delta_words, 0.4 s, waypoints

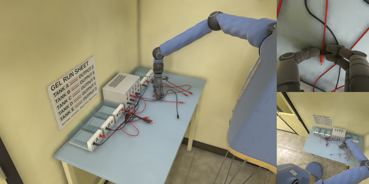R 129 1013 1464, 0 100 0, 27 0 -96, 17, tips 0 -20 158, 15 19 160, -15 19 160. Base. Camera 1016, -1 55 83, 100 2 0

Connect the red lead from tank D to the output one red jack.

R right 0 close 14t500508500i500492500m500492500
